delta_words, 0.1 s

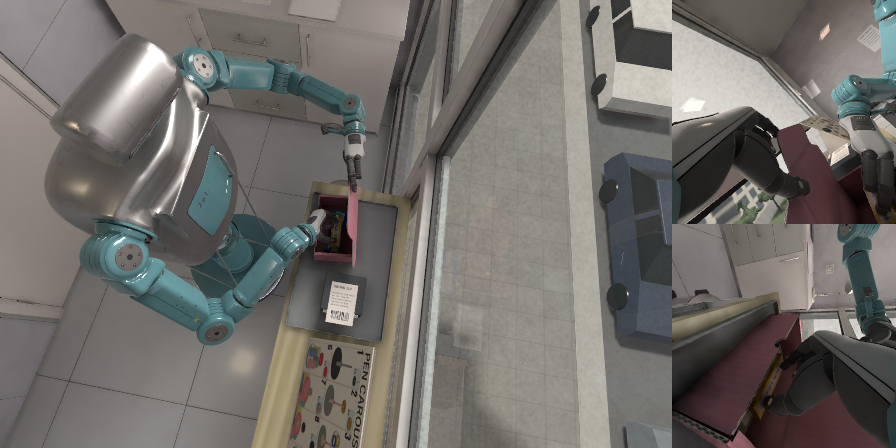R 23 1020 342, 64 77 -6, 9 0 100, 30, tips 14 16 125, 15 78 125, 6 43 74. L 71 876 429, 5 61 -79, -4 79 61, 46, tips 15 -5 125, 15 -88 126, 6 -44 74. Base. Camera 1082, 3 94 33, 100 -3 0

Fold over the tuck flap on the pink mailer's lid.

R down 2 tipaway 0 close 1t501500500i501500500m500500499 L left 1 up 1 tipaway 4 cw 5 tipright 5 close 1t500499500i500501500m500500500 B500500500
